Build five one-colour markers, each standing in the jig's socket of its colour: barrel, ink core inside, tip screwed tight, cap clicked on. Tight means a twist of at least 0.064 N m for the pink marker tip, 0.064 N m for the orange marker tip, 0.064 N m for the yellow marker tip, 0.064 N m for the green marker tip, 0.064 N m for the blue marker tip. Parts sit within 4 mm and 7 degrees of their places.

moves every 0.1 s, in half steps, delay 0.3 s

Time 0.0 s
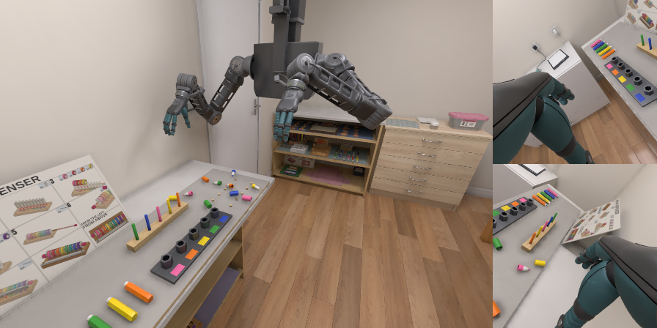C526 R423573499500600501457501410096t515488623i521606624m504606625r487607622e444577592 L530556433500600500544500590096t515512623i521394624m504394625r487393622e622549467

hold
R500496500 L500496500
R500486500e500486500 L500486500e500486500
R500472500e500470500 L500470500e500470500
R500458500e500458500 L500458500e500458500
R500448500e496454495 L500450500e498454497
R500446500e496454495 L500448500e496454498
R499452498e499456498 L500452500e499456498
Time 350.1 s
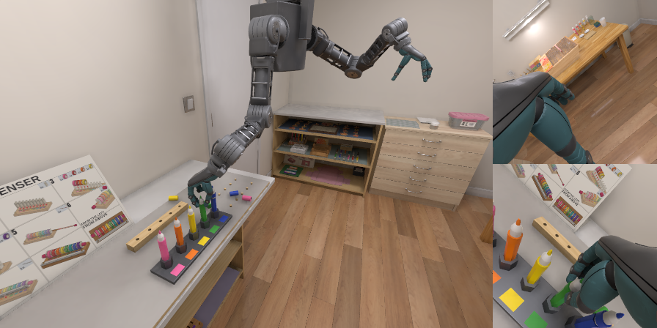C526 R460611408500600499408501539012t515533624i523561625m506561625r490542556e516554482 L680522515500600500419500558096t515512623i521394624m504394625r487393622e661514612

R502500499502606499500
R500500500502606499500
R498498501502606499500e469434415
R501500502502584499500e479442432
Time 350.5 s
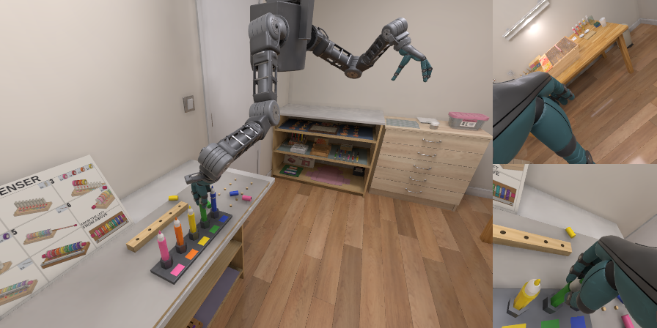C526 R460611408500600499459500591012t515533624i523561625m506561625r490543555e516545460 L680522515500600500419500558096t515512623i521394624m504394625r487393622e661514612

R504500498500544500500
R503500501500512500500t509528488m499485493r500501500
hold
hold
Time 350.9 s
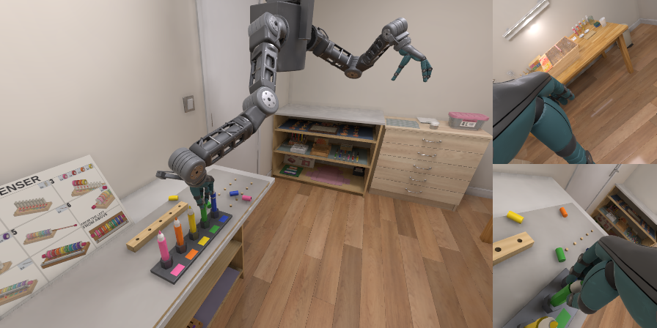C526 R460611408500600500523500597012t511533624i523559625m506561625r490543555e511534447 L680522515500600500419500558096t515512623i521394624m504394625r487393622e661514612

R500500500500490500500t505515495i499494498m499492497e510498498
R500500500500478500500t499500500i500499500m500499500r500499500e521500499
R500500500498462501500t500498500i500502500m500502500
R500498500498446501500t500496500i500504500m501504500
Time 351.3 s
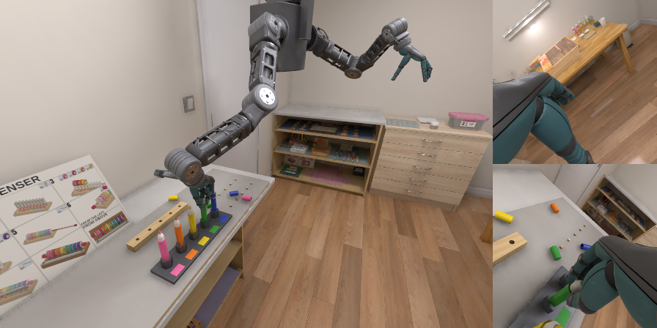C526 R460611408500600500524500597012t511533624i523559625m506561625r490543555e511534447 L680522515500600500419500558096t515512623i521394624m504394625r487393622e661514612

R498488501500428500500t501491500i500511500m500511500r500499502
R498476501500414500500t503490500i500512500m500510500r500499505
R500468500498406501500t503494500i500508500m500506499r500498508
R500462500498404501500
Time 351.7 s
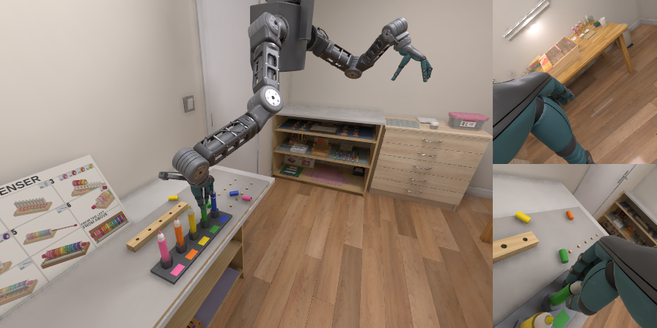C526 R460610408500600500493500600019t511529624i524562625m506564626r490542556e519538451 L680522515500600500419500558096t515512623i521394624m504394625r487393622e661514612

R500460500500406500500t501501500r500499505
R499462498501410502500
R500466500499418503500e503534585
R500470500498428501500t501500500r500500501e492528577
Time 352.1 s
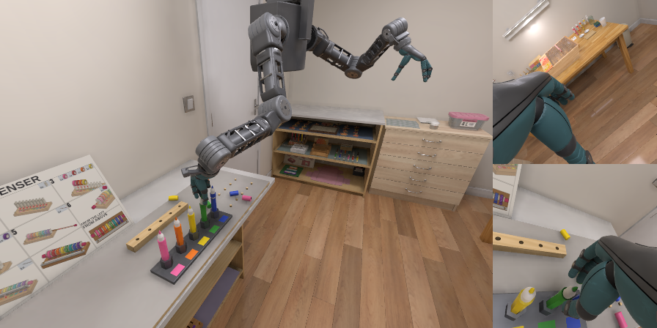C526 R460603408500600500433501575036t514521624i524572625m506572625r490540563e528548468 L680522515500600500419500558096t515512623i521394624m504394625r487393622e661514612

R500476500500442500500e489520561
R499480498500454500500
R499482498500468500500
R498482501500480500500
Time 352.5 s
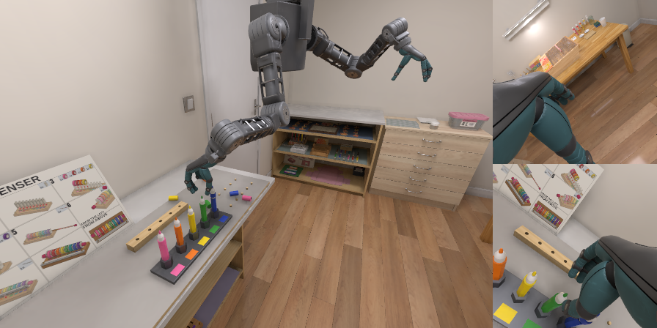C526 R460596408500600500404500528035t515522624i524572625m506572625r490540566e528554483 L680522515500600500419500558096t515512623i521394624m504394625r487393622e661514612

R500488500
hold
R500500500500500500500
R500500500
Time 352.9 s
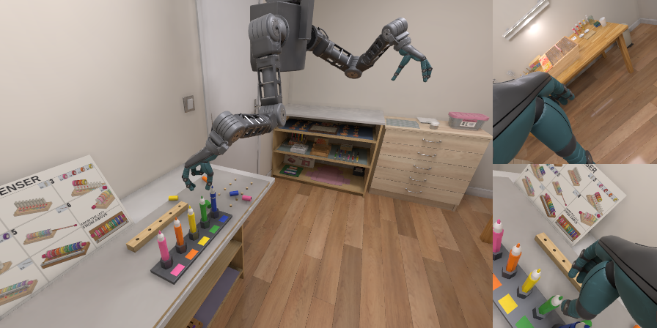C526 R460593408500600500400500507035t515522624i524572625m506572625r490540566e527555487 L680522515500600500419500558096t515512623i521394624m504394625r487393622e661514612

B499501500
B498510500
B496524499
B494538499
B493543499
B494538499
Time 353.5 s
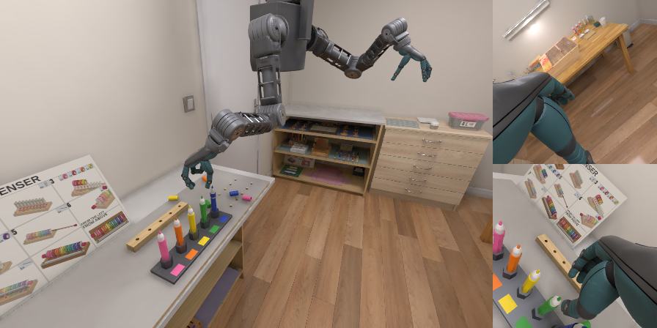C526 R460592410500600500400500507035t515522624i524572625m506572625r490540566e528555491 L680522517499600500419500558096t515512623i521394624m504394625r487393622e662514616

B497522499
hold
R497496495
hold
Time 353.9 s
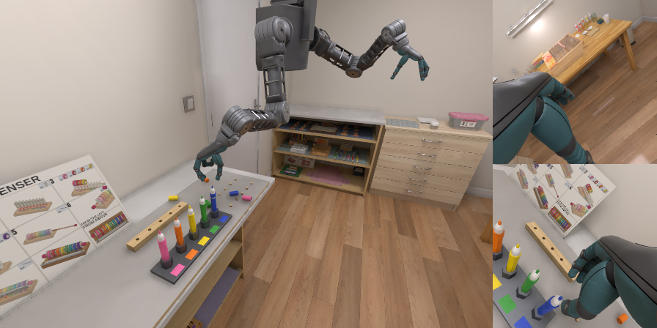C526 R468593426500600500400500508035t515522624i524572625m506572625r490540566e535555505 L688522532500600500419500558096t515512623i521394624m504394625r487393622e669514629

hold
L500500500
hold
hold
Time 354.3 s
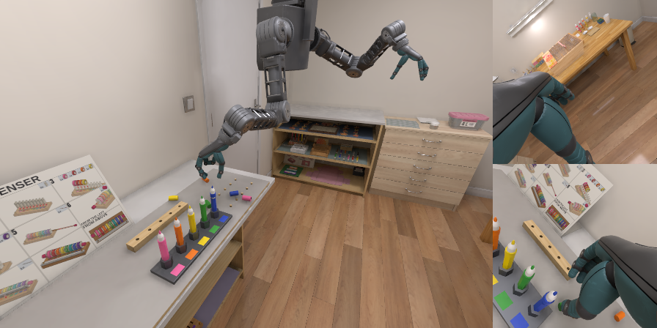C526 R467593425500600500400500508035t515522624i524572625m506572625r490540566e535555504 L688522532500600500419500559096t515512623i521394624m504394625r487393622e669514628

R500500500500490500500t500501500i500501500
R500500500500478500500t500506499i500498500m500498500r500500499
R499500498500462500500t500501500i500501500m500501500r501500500e468510544
R498500496498448501500t500505499i500498500m500498500e425512569
R496500497498430501500t500498501m500500501r500500501e378506596
